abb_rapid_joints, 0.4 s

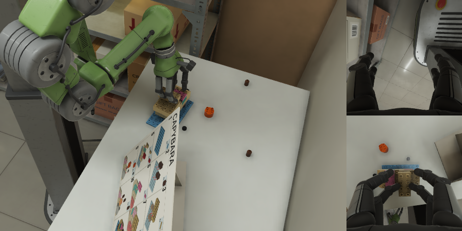R joints -45 -51 57 98 121 125 -59, 294 -74 932, 22 -15 -97, -55 -84 0, 42, tips 18 -30 146, 18 29 146, -18 18 145, -18 -17 145. L joints -20 -18 -9 34 155 17 -54, -26 261 525, -8 13 -99, 0 -99 -13, 126, tips 18 74 147, 18 -74 147, -18 -74 147, -18 74 147. Torso joints 820. Base. Camera 172 -843 1815, 10 61 -79, 99 -8 6
T_ROB_R: MoveAbsJ [-44.9,-51.5,57.2,97.9,121.2,124.8,-58.7], vmax, fine, tool0;
T_ROB_R: g_MoveTo 42.5;
T_ROB_R: Set_thumb [18.4,-29.5,146.4];
T_ROB_R: Set_index [18.4,28.9,146.4];
T_ROB_R: Set_middle [-18.4,17.7,144.9];
T_ROB_R: Set_ring [-18.4,-17.2,144.8];
T_ROB_L: MoveAbsJ [-20.0,-18.1,-8.9,34.5,154.7,17.4,-53.9], vmax, fine, tool0;
T_ROB_L: g_MoveTo 126.1;
T_ROB_L: Set_thumb [18.4,74.0,146.6];
T_ROB_L: Set_index [18.4,-74.1,146.5];
T_ROB_L: Set_middle [-18.4,-74.1,146.5];
T_ROB_L: Set_ring [-18.4,74.1,146.5];
Set_torso [820.4];
Set_base [0.0,0.0,0.0];

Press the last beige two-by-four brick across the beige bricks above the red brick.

T_ROB_R: MoveAbsJ [-44.4,-50.3,55.8,97.0,122.4,123.4,-58.0], vmax, fine, tool0;
T_ROB_R: g_MoveTo 42.4;
T_ROB_R: Set_thumb [18.4,-29.8,146.4];
T_ROB_R: Set_index [18.4,28.8,147.0];
T_ROB_R: Set_middle [-18.4,3.3,138.8];
T_ROB_R: Set_ring [-18.4,-3.0,138.8];
Set_base [0.1,0.0,0.0];
